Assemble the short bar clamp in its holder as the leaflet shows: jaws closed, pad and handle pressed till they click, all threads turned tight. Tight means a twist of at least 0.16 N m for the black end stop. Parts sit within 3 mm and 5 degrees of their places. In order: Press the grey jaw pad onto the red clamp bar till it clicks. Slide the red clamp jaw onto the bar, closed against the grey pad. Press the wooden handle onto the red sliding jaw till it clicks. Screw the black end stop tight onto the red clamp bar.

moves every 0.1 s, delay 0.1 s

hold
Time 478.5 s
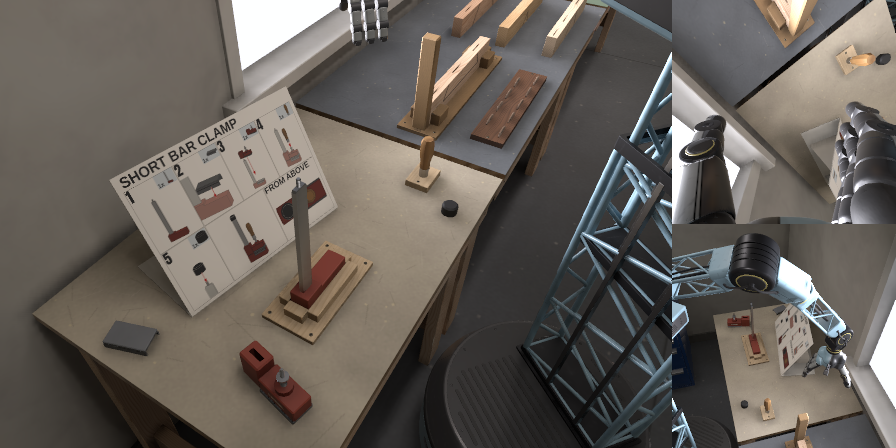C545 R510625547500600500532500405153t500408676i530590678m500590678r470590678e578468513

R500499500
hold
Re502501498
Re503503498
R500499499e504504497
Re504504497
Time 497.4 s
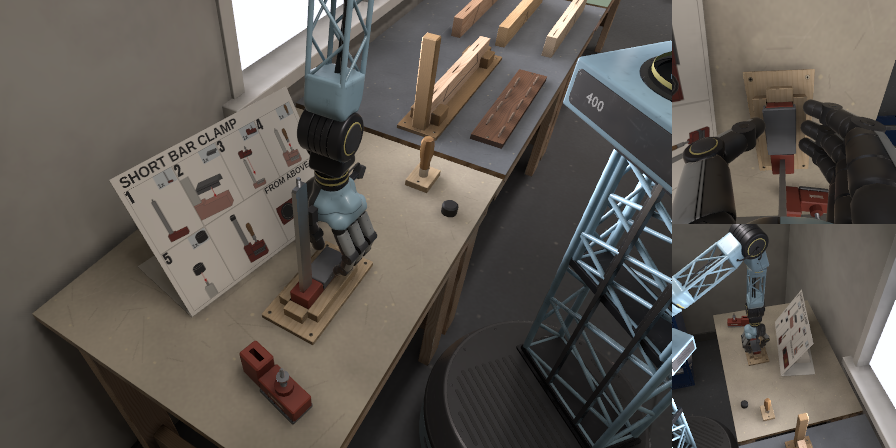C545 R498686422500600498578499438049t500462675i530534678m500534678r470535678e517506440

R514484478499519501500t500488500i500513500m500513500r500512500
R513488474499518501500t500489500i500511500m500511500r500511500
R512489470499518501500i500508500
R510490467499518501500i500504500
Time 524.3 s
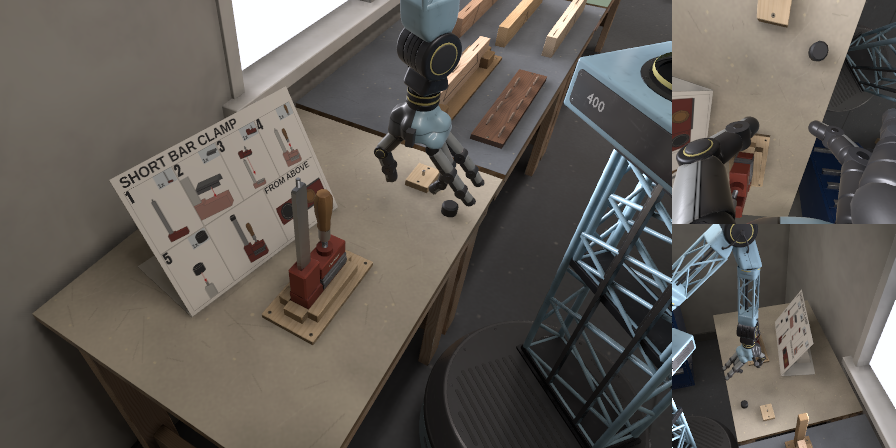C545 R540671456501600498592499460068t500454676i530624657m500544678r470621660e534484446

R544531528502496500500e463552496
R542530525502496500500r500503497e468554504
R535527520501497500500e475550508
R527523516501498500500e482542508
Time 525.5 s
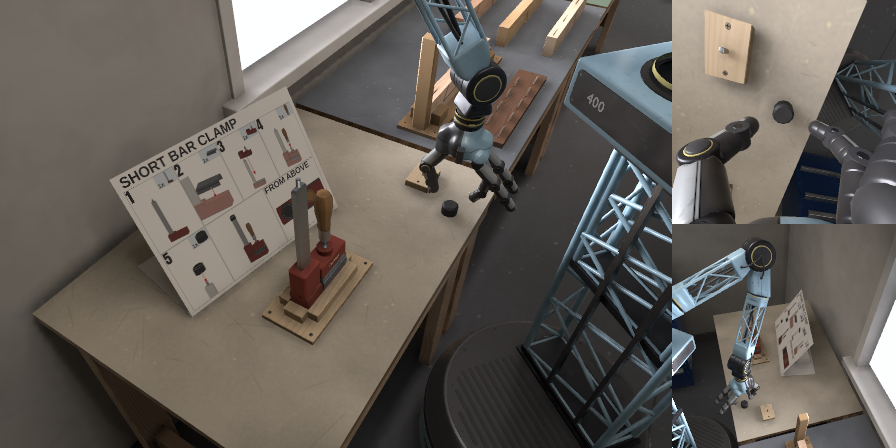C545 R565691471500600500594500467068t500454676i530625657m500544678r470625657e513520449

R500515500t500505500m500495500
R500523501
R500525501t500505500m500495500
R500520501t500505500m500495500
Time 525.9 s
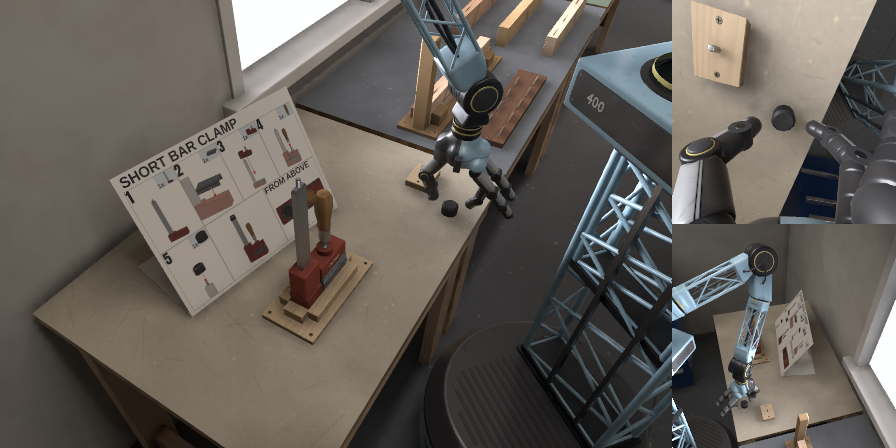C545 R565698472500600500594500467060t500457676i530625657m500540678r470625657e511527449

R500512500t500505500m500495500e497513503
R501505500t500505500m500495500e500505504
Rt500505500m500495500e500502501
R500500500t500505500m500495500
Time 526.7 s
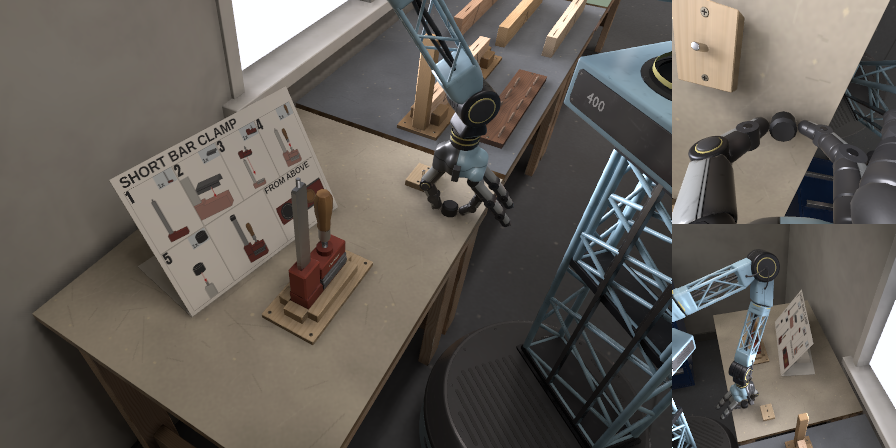C545 R565703472500600500594500467038t500468676i530625657m500529678r470625657e509534450

Rt500501500m500499500
Rt500505499i500498502m500492498r500498502
Rt500510497i500494505m500484495r500493506
R500499500t500515495i500493506m500477492
R500494500i500492506m500479492r500492506
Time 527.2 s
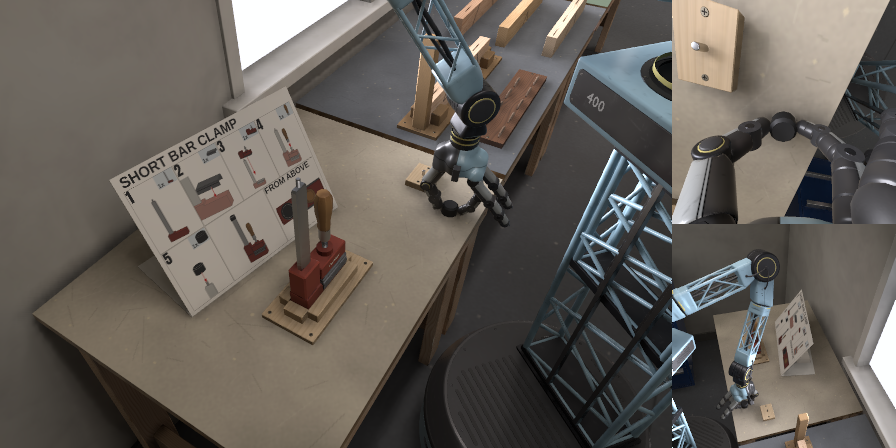C545 R565703472500600500594500467033t500470676i530621660m500526678r470621660e509534450

R500486500t500515495i500492506m500478492r500492506
R499473499i500492506r500492506
R498461497i500492505r500492505
R492451493500499500500i500492505r500492505e512446472
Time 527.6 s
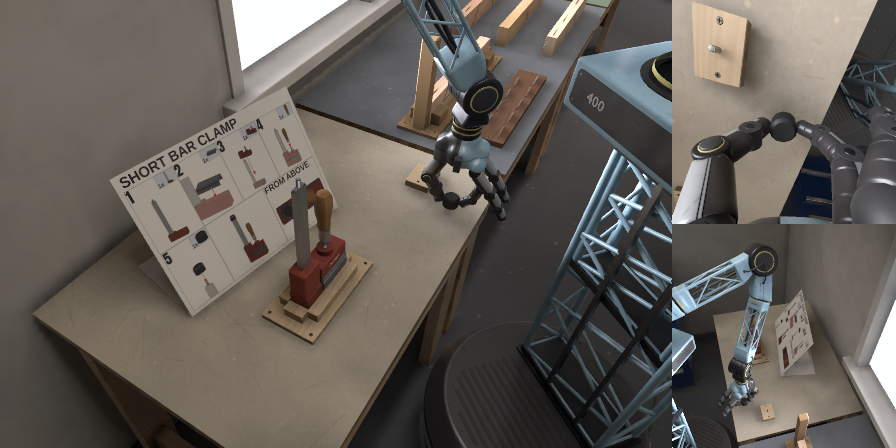C545 R564695472500600500594500467032t500471675i530612667m500526678r470612667e511527449

R487446488i500492505r500492505e510445450
R481450483500498500500i500492505r500492505e512448446
R478457481500497500500i500492504r500492505e514455446
R476463481499497499500i500492504r500493503e516460447
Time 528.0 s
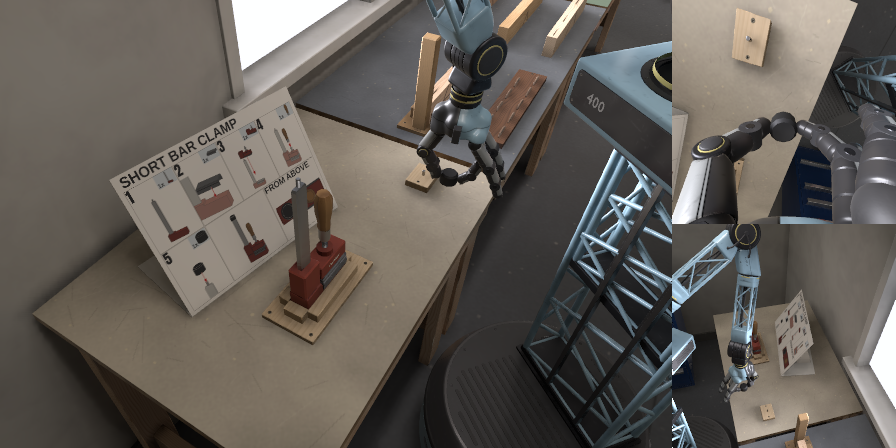C545 R558673466499600501595501470032t500471675i530602673m500526678r470602673e516504433

R474468479499497499500e521461457
R472472477500497500500e525462466
R470474476500497500500i500498501r500498501e529462474
R467473473500496500500e532462477
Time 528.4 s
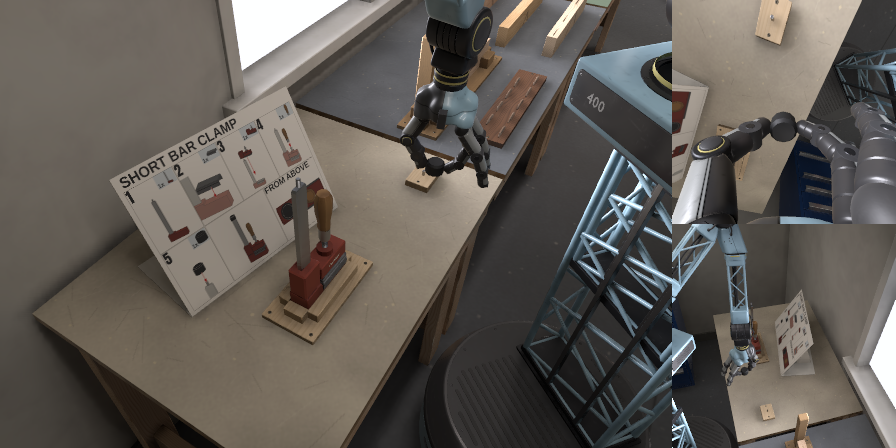C545 R547659457500600500596500474032t500471675i530596676m500526678r470596675e525487414

R464473471500496500500e532466474
R465474472500496500500e527475468
R467475473500496500500e523483462
R468476474499496500500e519488458
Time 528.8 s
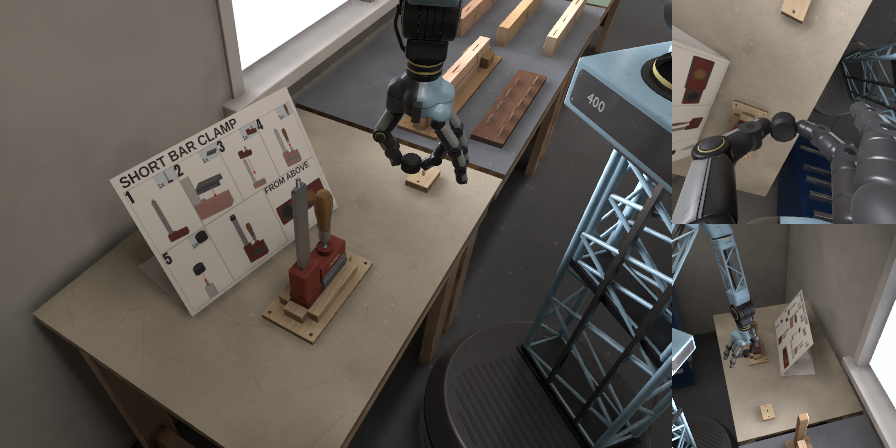C545 R532648445500600501598500480032t500471675i530595676m500526678r470595676e538473402

R469477474499497500500
R469477474500497500500
R467476473500496500500
R465474471500496500500
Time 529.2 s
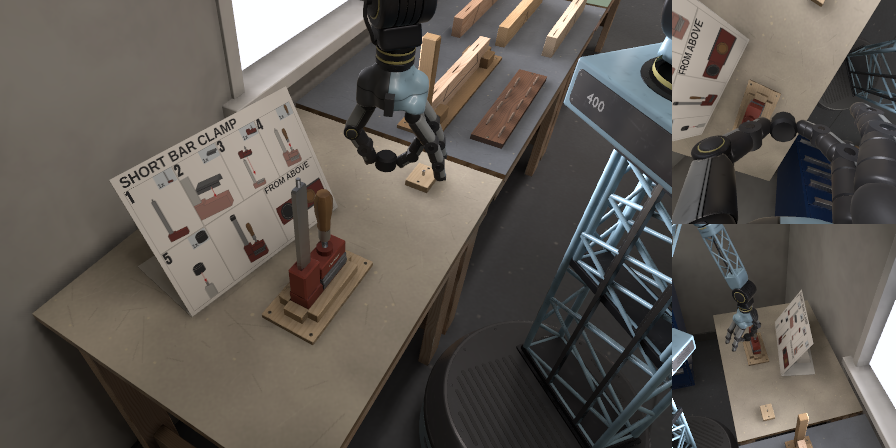C545 R519638434500600500599500485032t500471675i530595676m500526678r470595676e547469384

R462472470500496500500
R459470467500495500500
R457469465500495500500
R457470465499495500500
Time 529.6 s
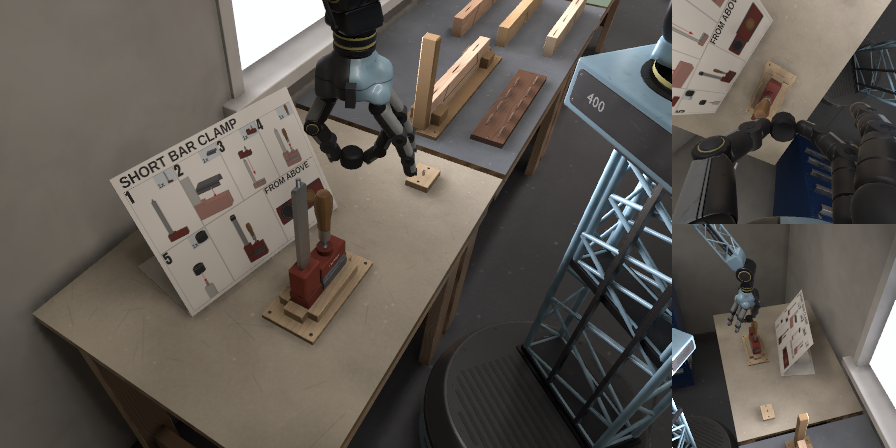C545 R503625420501600501600500492032t500471675i530595676m500526678r470595676e556467369

R459474467499495500500
R464483472500496501500
R471493477500496501500
R482502486
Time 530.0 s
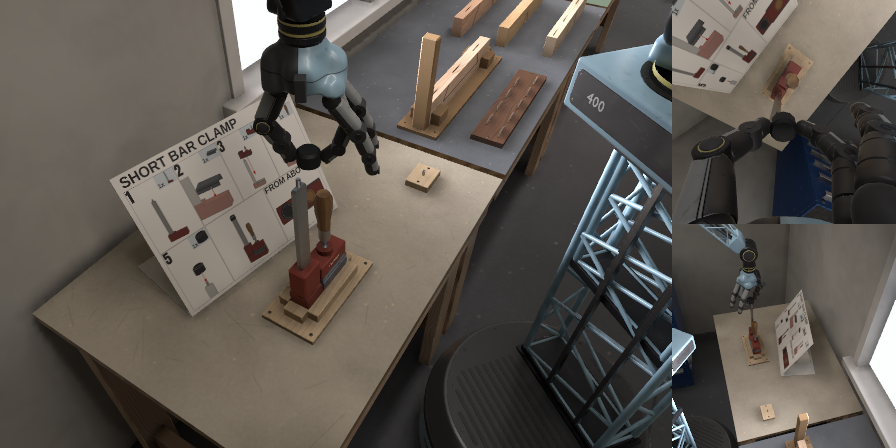C545 R487615406500600501600500498032t500471675i530595676m500526678r470595676e560469360

R493507495
R499506500
R500503500
hold
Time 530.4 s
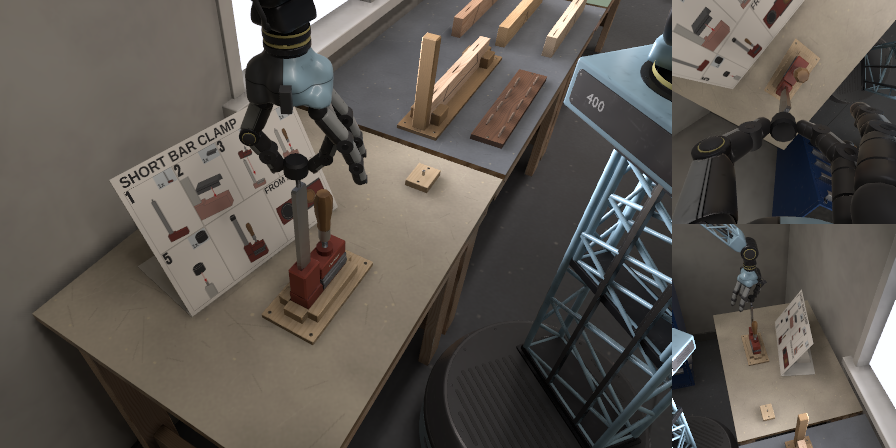C545 R484617404500600501600500500032t500471675i530595676m500526678r470595676e558471358

hold
R500500501
hold
hold
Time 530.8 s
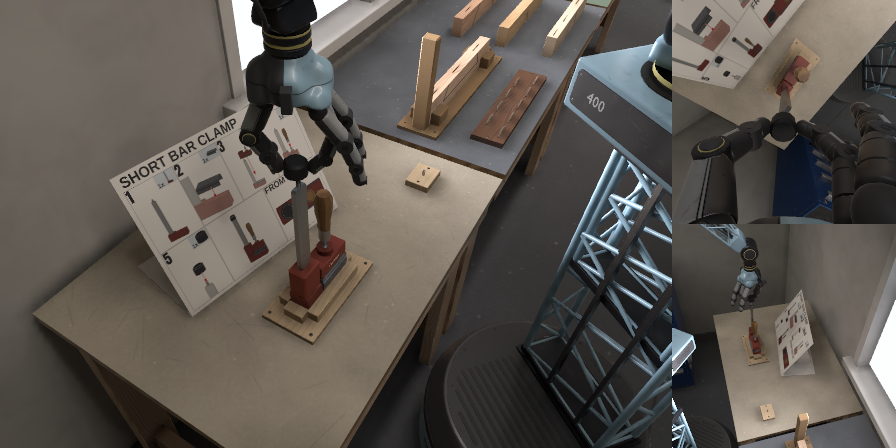C545 R484618404500600500600500500032t500471675i530595676m500526678r470595676e558471358

hold
R501501500
R501503501
R501504502
R501505502
R501506501
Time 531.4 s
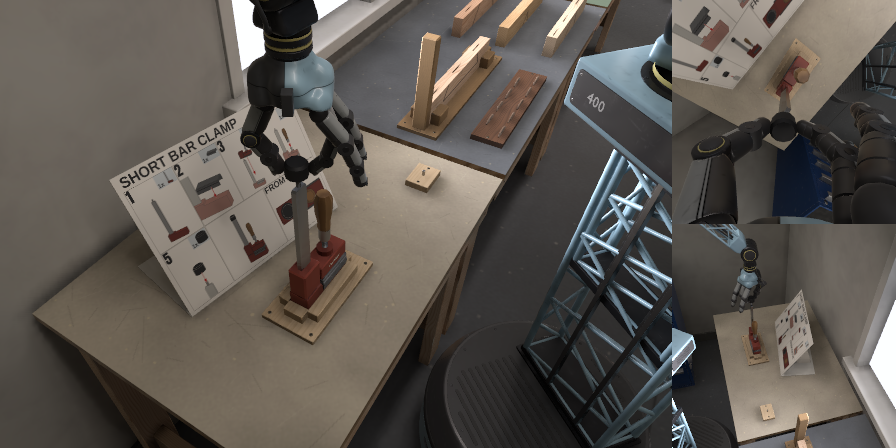C545 R484619404500600500600500500032t500471675i530595676m500526678r470595676e557472358

R501506500
R500506500
R500505501
R500505501
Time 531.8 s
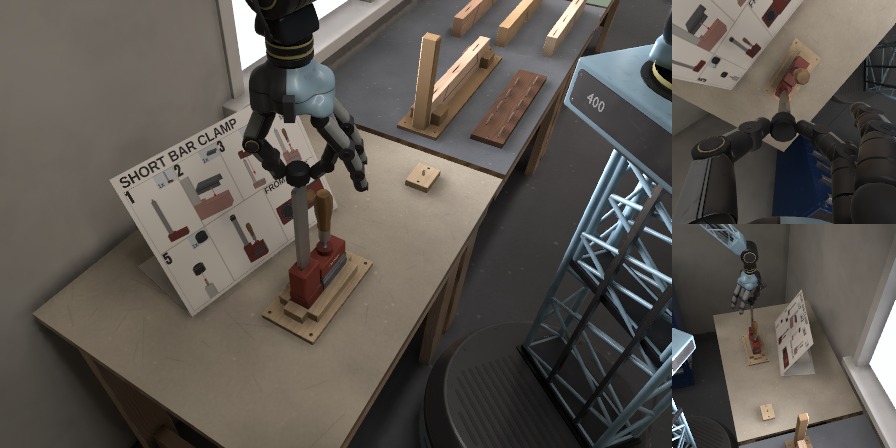C545 R484622404500600500600500500032t500471675i530595676m500526678r470595676e555473358

R500506500
R500506500
R500504500
R500500500
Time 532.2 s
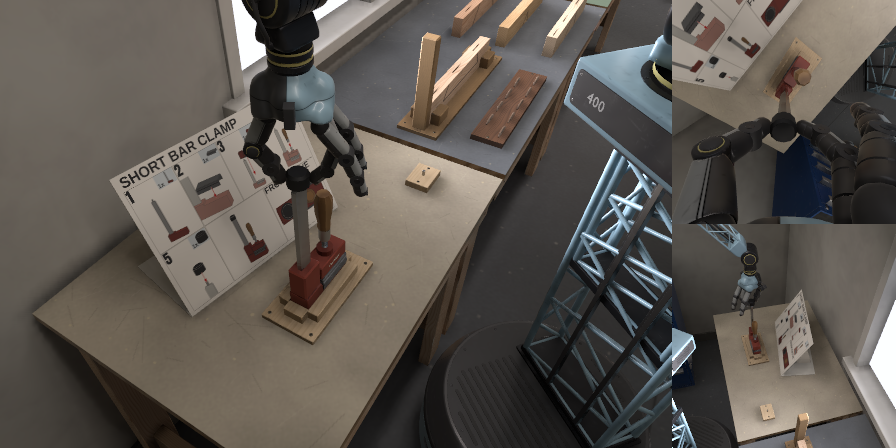C545 R484624405500600500600500500032t500471675i530595676m500526678r470595676e554474358

hold
hold
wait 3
R500500500500513500500
R500500500500528500500
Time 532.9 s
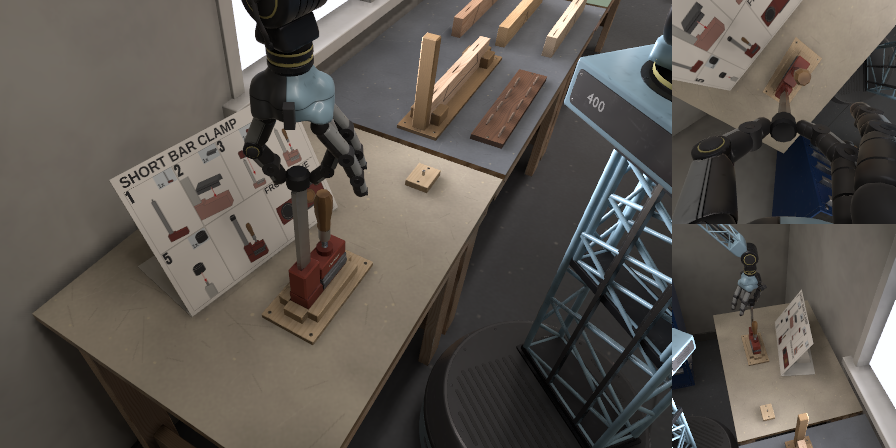C545 R484624405500600500600500500032t500471675i530595676m500526678r470595676e554474358

R501500500500539500500
R501500500500544500500
R500500500500546500500
R500500500500547500500
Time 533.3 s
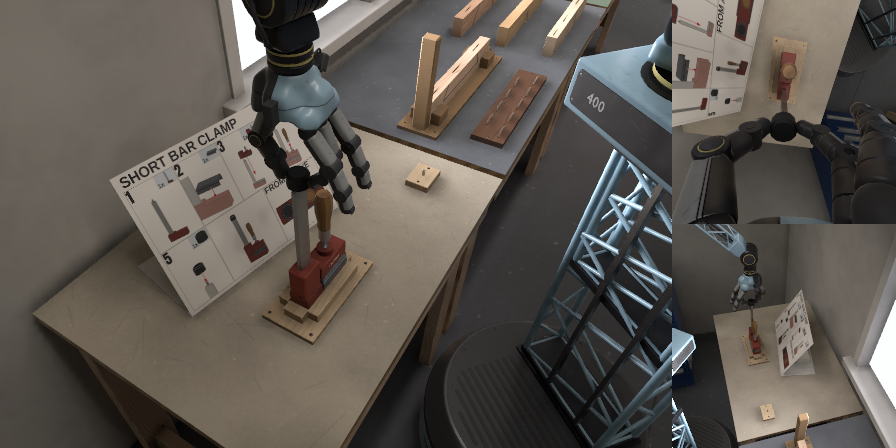C545 R484624404500600500586500450032t500471675i530595676m500526678r470595676e554479350

R500500500500546500500
R500500500500546500500
R500500500500546500500
R500500500500545500500
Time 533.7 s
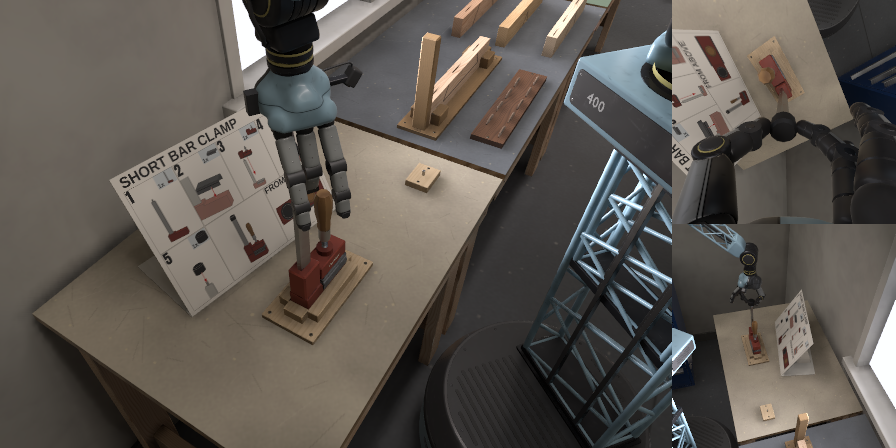C545 R484624404501600500534500406032t500471675i530595676m500526678r470595676e554487340

R500500500500544500500
R500500500500544500500
R500500500500544500500
R500500500499544500500
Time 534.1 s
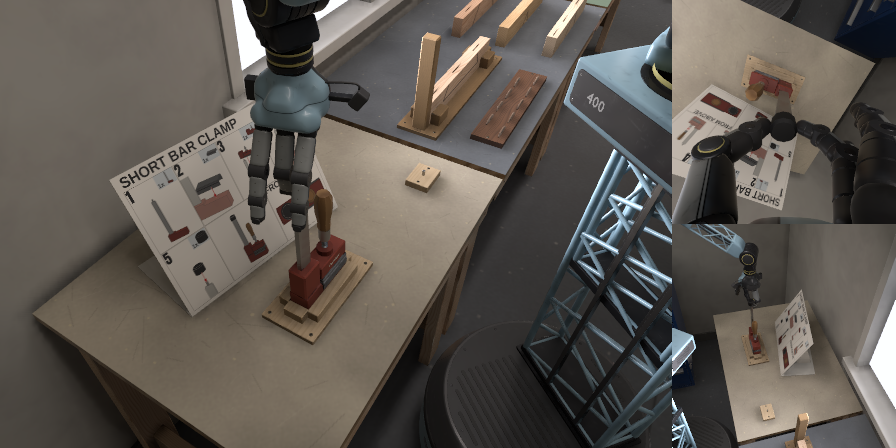C545 R484624404500600500468500405032t500471675i530595676m500526678r470595676e554496333

R500500500499544500500
R499500500500543500500
R499500500500542500500
R499500500500542500500
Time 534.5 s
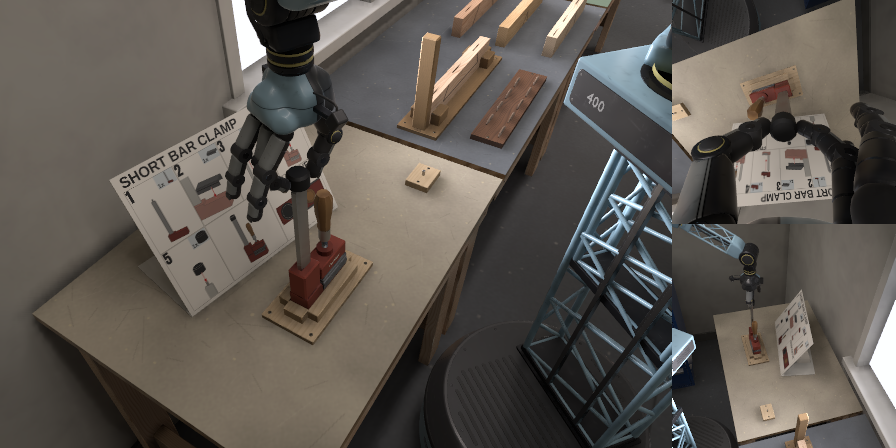C545 R484624404500600499417500444032t500471675i530595676m500526678r470595676e553503327

R499500500499542500500
R499500500499542500500
R500500500500542500500
R500500500500542500500
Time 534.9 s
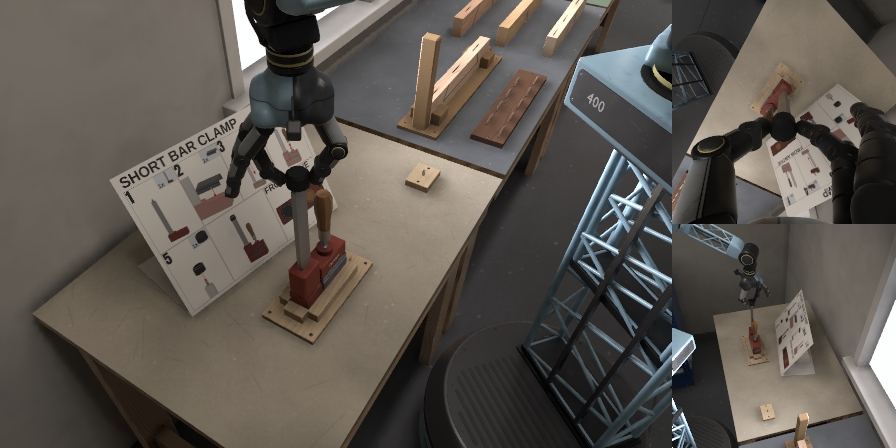C545 R484624404499600499400499504032t500471675i530595676m500526678r470595676e553510323

R499500501500541500500
R499500501499537500500
R499500500499529500500
R500500500500515500500
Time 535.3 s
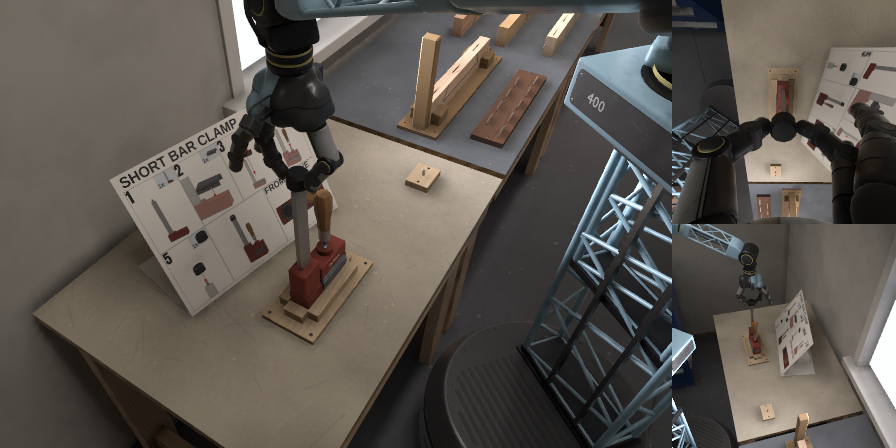C545 R484624404499600500420499559032t500471675i530595676m500526678r470595676e553516319

R500500500500504500500
hold
hold
Rt500509498m500486496
R500500500500498500500t500501500m500497500
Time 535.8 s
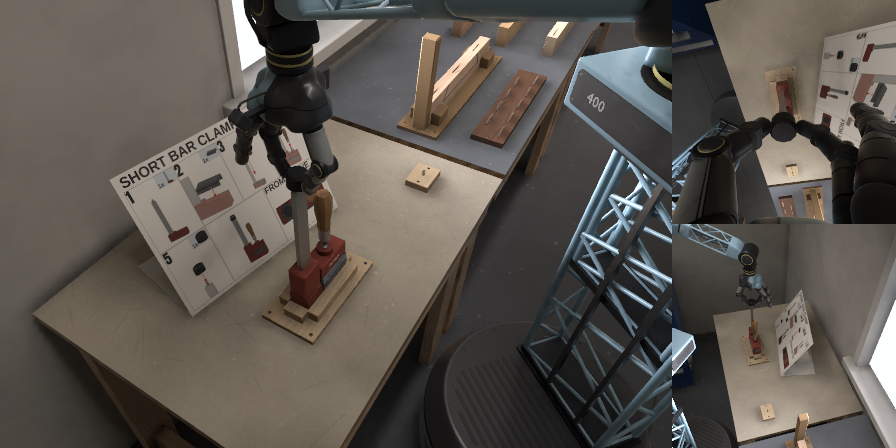C545 R484624404499600500428500570032t500471675i530595676m500526678r470595676e553517319

R500500500500490500500t500499500m500501500
R500500500500481500500e500497502
R500501500500471500500t500500499m500501499
R500501501500463500500t500499500
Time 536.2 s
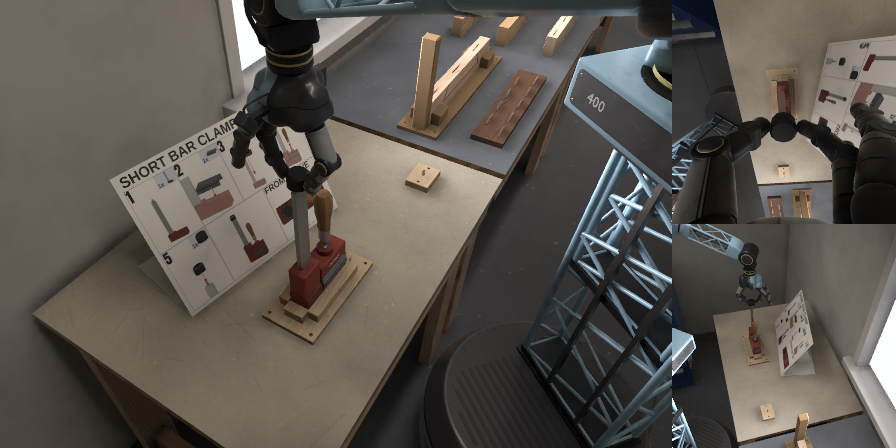C545 R484624404499600500419500558036t500469676i530595676m500527678r470595676e553516319

R500500501500459500500t500496500m500504500
R501500501501458500500t500494500i500513493m500506500r500513493
R500500500501457500500t500494500i500517491r500517491
R501500500500456500500t500497500i500517490r500520488
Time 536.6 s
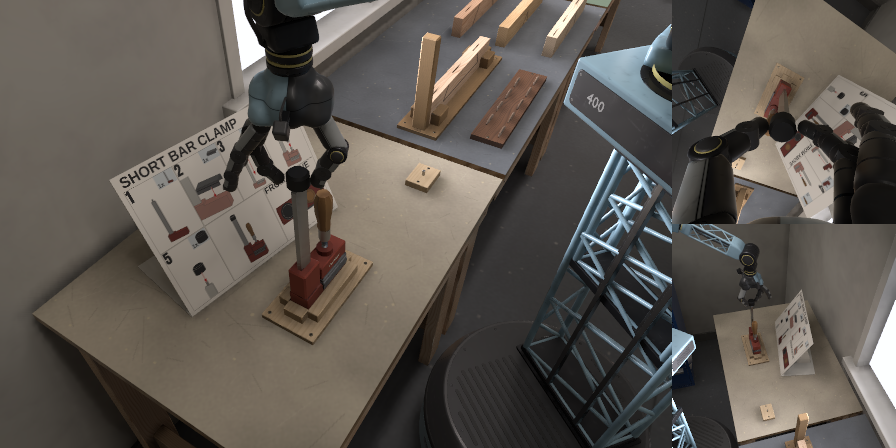C545 R484624404499600499400499504041t500466676i530597675m500530678r470597675e553510323

R500500501500457500500t500501500i500516489r500516489
R500500501501457500500t500501500i500513490r500513490
R500500500501457500500i500510492
R500499500500457500500r500505496
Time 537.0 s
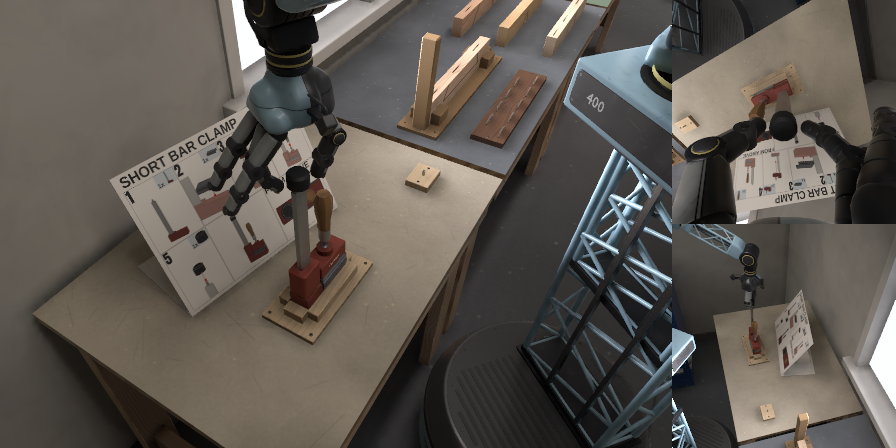C545 R484624404500600499418500443047t500464676i530619662m500534678r470619661e553503328

R501500500500457500500
R500500501500456500500i500501499r500501499
R501500500500456500500i500501499
R500500500500456500500
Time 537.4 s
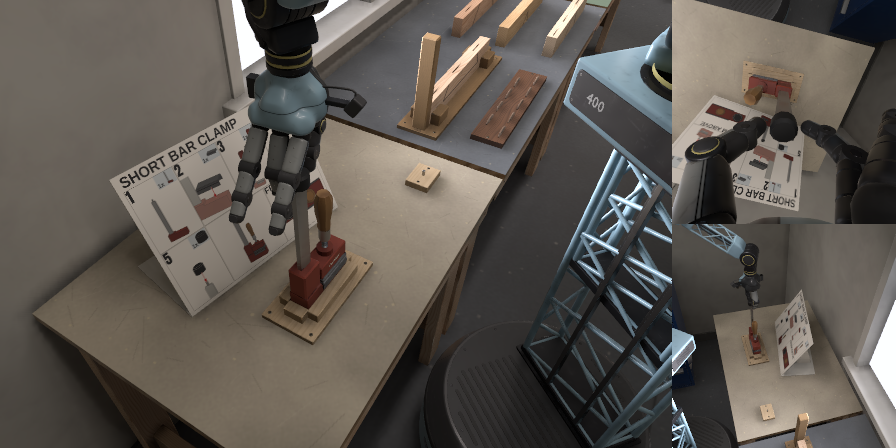C545 R484625404501600499470499405047t500464676i530624658m500534678r470624658e553495334

R500500501501455500500r500502498
R500500500501455500500
R500499499500455500500
R500499500500454500500
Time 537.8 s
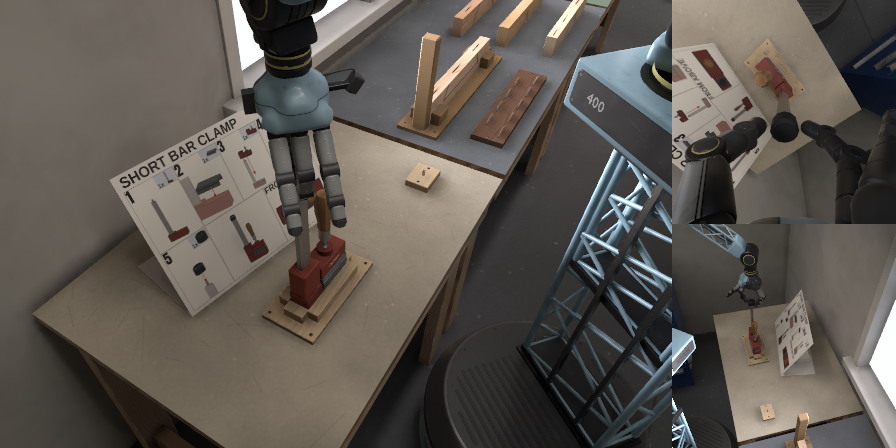C545 R484625404501600500536500407047t500464676i530625657m500534678r470623659e553488341

R500500501500454500500
R501500500500454500500
R500500500500454500500
R500499501500453500500
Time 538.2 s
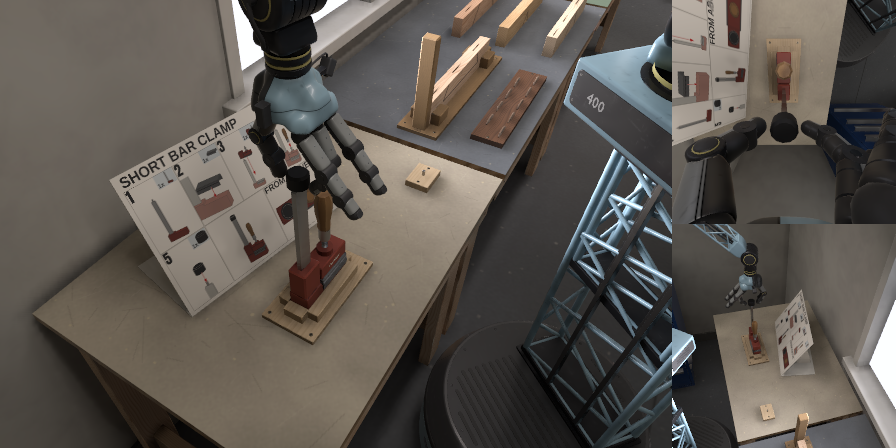C545 R484625404501600500587499451047t500464676i530625657m500534678r470623659e553480350

R500499500500452500500
R500500500500452500500
R501500500500452500500
R500500500500452500500
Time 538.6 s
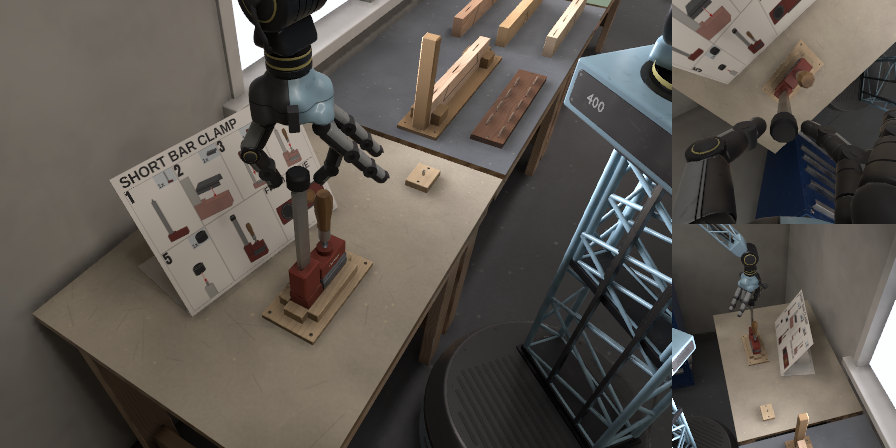C545 R484625404501600501598499521047t500464676i530625657m500534678r470623659e553473360

R500499500500451500500
R500499500500450500500
R500499500499450500500
R501500500499450500500
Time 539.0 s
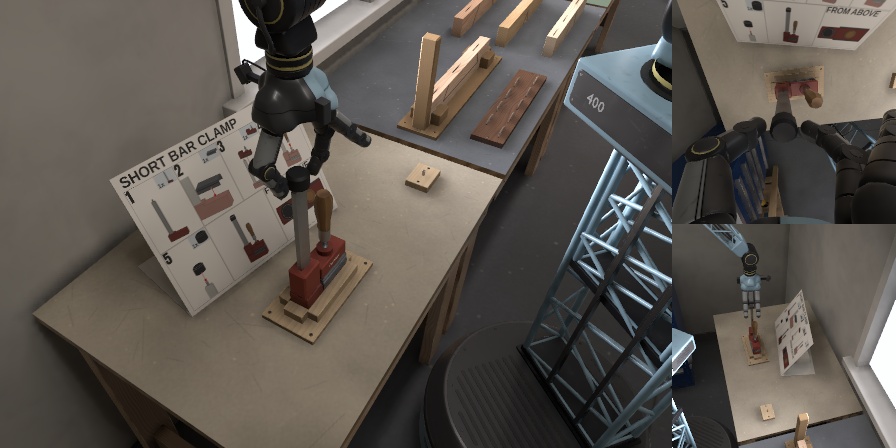C545 R484624404500600501558499581047t500464676i530625657m500534678r470623659e554468371

R501500500500449500500
R500500500500449500500
R500499500500452500500
R500500501499459500500e500497508
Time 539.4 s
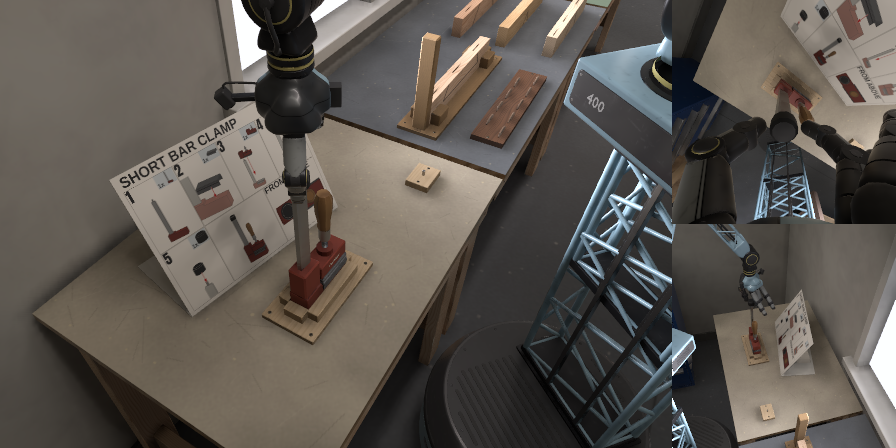C545 R484625404500600501486499599047t500464676i530625657m500534678r470623659e553464383

R500500501499469500500e500501495
R500500499500484500500
hold
R500500501500500500500
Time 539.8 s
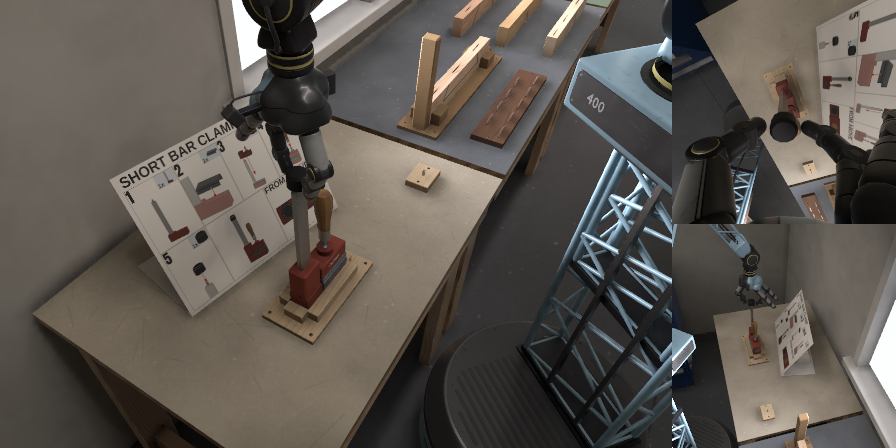C545 R484625404499600500443500582047t500464676i530625657m500534678r470623659e553464384

hold
Rt500502500m500498500r500502498
Rt500506500m500495500
Rt500509500m500492500
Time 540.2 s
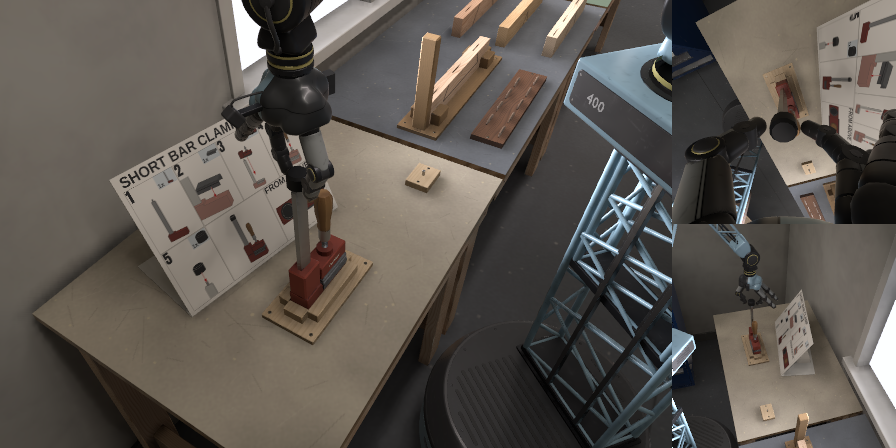C545 R484625404499600500443500582046t500464676i530625657m500533678r470623659e553464384

Rt500511500m500490500
Rt500502500m500498500
Rt500505498i500496504m500492497r500500499
Rt500510496i500493506m500483494r500496503
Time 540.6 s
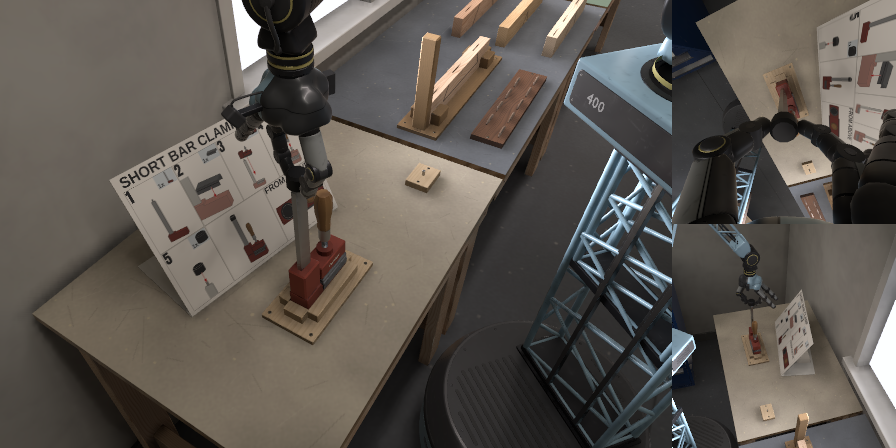C545 R484624404499600500443500582034t500471676i530625657m500527678r470622660e553464384

R500500500t500513495i500493506m500480492r500493505
R500499500500504500500t500515495i500492506m500479493r500494505
R500499500500516500500i500492506r500496503
R500499500500530500500t500514496i500492506r500498501
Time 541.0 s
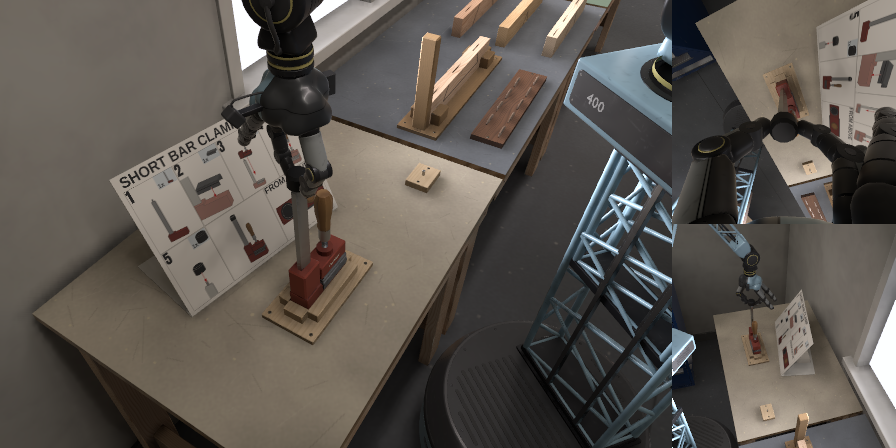C545 R484625404500600500445500583031t500471675i530617663m500526677r470611668e553464383

R500499500500541500500i500492505r500498501
R500499500500548500500i500492505r500498501
R500499500500550500500i500493504r500495503
R500500500500551500500i500492504r500494503
